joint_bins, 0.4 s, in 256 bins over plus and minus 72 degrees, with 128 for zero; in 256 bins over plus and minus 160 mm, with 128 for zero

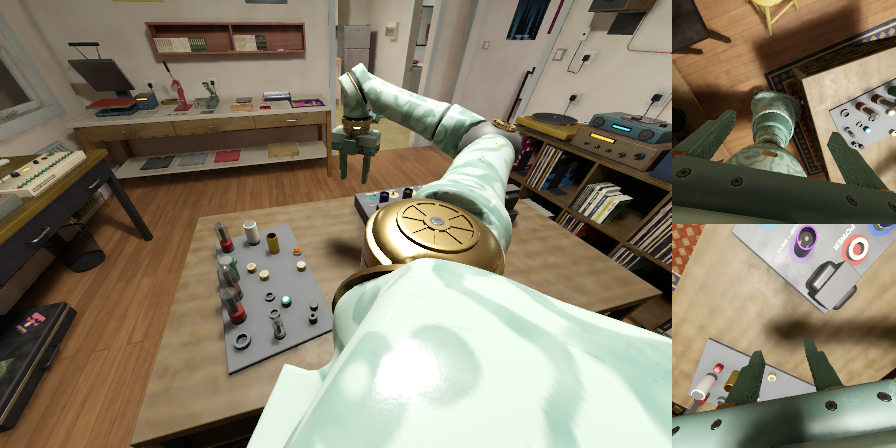R joints 97 113 -80 94 -135 128 31, 213 -652 231, 0 0 -100, -99 10 0, 48. L joints 136 10 -104 86 165 -107 104, 409 13 376, 0 0 -100, 0 -100 0, 110. Torso joints 374. Base. Head -72 39. Camera 75 -73 543, 24 -74 -63, -95 -31 0

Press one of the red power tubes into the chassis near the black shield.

129 107 124 128 132 122 152 110 128 128 128 128 128 128 128 255 128 128 128 128 128 128
